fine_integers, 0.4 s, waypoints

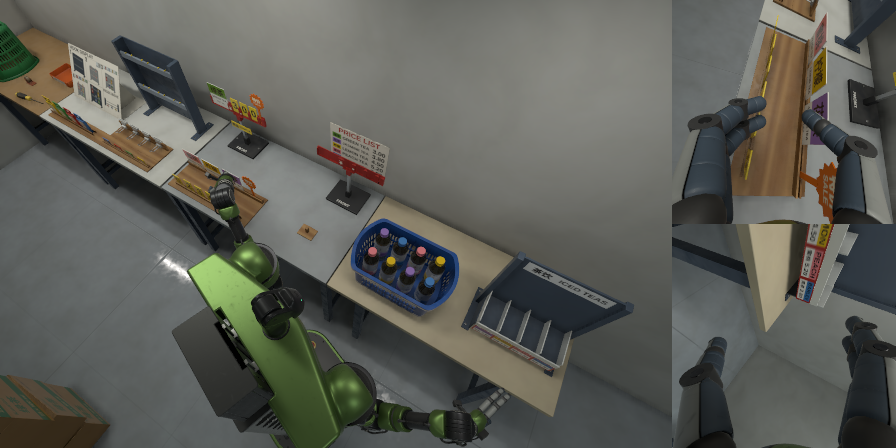R 465 -537 109, 90 -20 -39, 43 29 85, 126, tips 0 -75 146, 12 74 147, -12 74 147. L 184 811 187, -12 73 -67, 88 39 26, 39, tips 0 29 146, 12 -27 146, -12 -27 146. Base. Camera 4 -285 1442, 32 41 -86, 78 -62 -1
46489,-53663,10908,13022,15515,6211,12610,0,-7485,14559,1151,7368,14672,-1152,7368,14672,18447,81090,18747,-12376,-21476,-8461,3912,0,2881,14556,1151,-2748,14640,-1151,-2735,14640,0,0,0

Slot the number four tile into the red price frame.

46491,-53676,10901,13034,15511,6217,12610,0,-7483,14560,1152,7360,14675,-1151,7360,14675,9997,85859,15622,-12062,-21616,-8873,3931,0,2892,14556,1151,-2733,14630,-1152,-2745,14634,4,-5,-1
